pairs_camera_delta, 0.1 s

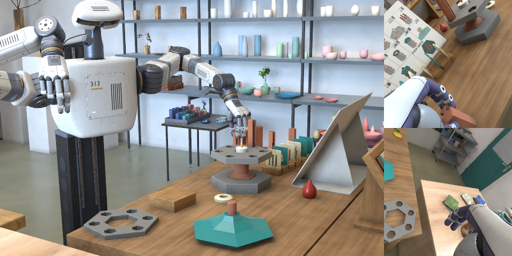R -351 -61 1419, 2 98 21, 29 20 -94, 67, tips 15 6 124, 24 88 125, 7 88 126, -10 41 66, -21 39 59. L 175 25 2058, 1 98 21, -53 -17 83, 20, tips 15 -29 124, 24 -62 125, 6 -65 125, -10 -40 64, -21 -39 57. Base. Camera 547, -2 -98 -21

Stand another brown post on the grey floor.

R: position x=+0 y=+0 z=+0 grip=+1 thumb thumb_x=+0 thumb_y=+0 thumb_z=+0 index index_x=+0 index_y=+0 index_z=+0 middle middle_x=+0 middle_y=+0 middle_z=+0 ring ring_x=+0 ring_y=+0 ring_z=+0 little little_x=+0 little_y=+0 little_z=+0 | L: position x=-1 y=-7 z=-3 grip=-15 thumb thumb_x=+1 thumb_y=-8 thumb_z=-2 index index_x=-1 index_y=+6 index_z=-2 middle middle_x=+0 middle_y=+6 middle_z=-2 ring ring_x=+0 ring_y=+0 ring_z=-3 little little_x=+1 little_y=+0 little_z=-2
